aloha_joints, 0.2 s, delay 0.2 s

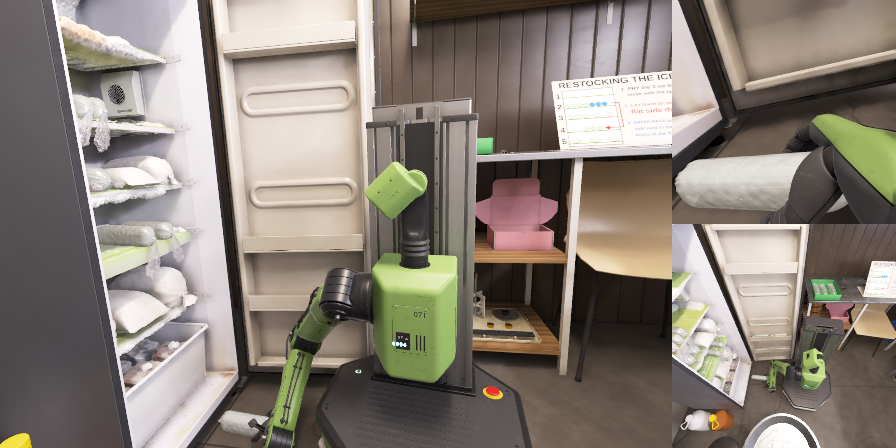R joints -42 33 96 -111 -152, -20 -500 34, -17 -73 -66, -98 9 16, 67, tips 15 5 124, 21 88 125, 3 85 124, -16 83 123. Torso joints 12. Base. Camera 840 101 882, -92 -33 -19, -33 94 -5
[-0.732, 0.584, 1.678, -1.936, -2.659, 0.69, 0.015, 0.005, 0.124, 0.021, 0.088, 0.125, 0.003, 0.085, 0.124, -0.016, 0.083, 0.123, 0.012, 0.000, 0.000, 0.000]

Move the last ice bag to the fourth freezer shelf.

[-0.822, 0.620, 1.743, -1.843, -2.666, 0.72, 0.015, 0.005, 0.124, 0.021, 0.089, 0.126, 0.004, 0.088, 0.125, -0.016, 0.086, 0.122, 0.012, 0.000, 0.000, 0.000]
